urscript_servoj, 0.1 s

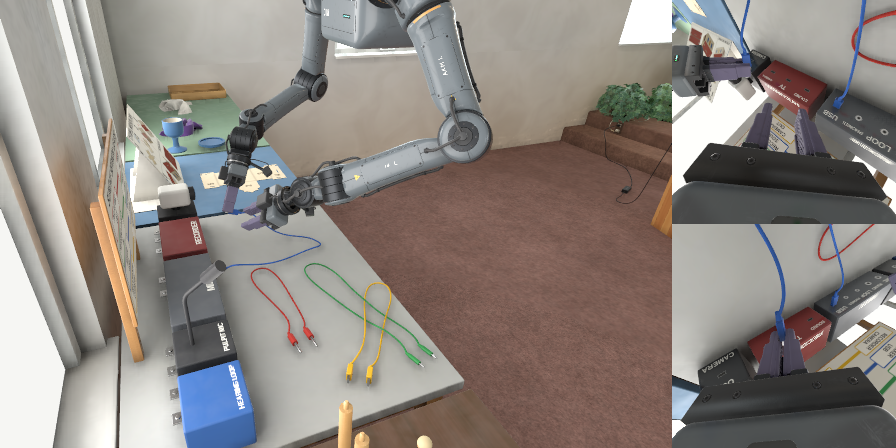R joints -4 20 -31 93 -28 -37 68, 398 -50 117, 38 47 -79, -4 87 50, 8. L joints -15 37 -34 103 -12 -8 57, 367 113 161, 58 -61 -54, 33 78 -53, 34. Torso joints 651. Base. Camera 533 1103 699, -33 -81 -49, -93 37 2
servoj([-0.0756, 0.3430, -0.5402, 1.6218, -0.4901, -0.6393, 1.1783]) # right
rq_move(234) # right
servoj([-0.2652, 0.6499, -0.5882, 1.7916, -0.2053, -0.1416, 0.9938]) # left
rq_move(164) # left
set_torso([0.651])
set_base([0.000, 0.000, 0.0000])

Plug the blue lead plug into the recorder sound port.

servoj([-0.0899, 0.2821, -0.5386, 1.5683, -0.4000, -0.4599, 1.1361]) # right
rq_move(255) # right
servoj([-0.1996, 0.5518, -0.6374, 1.6244, -0.2453, 0.0528, 0.9655]) # left
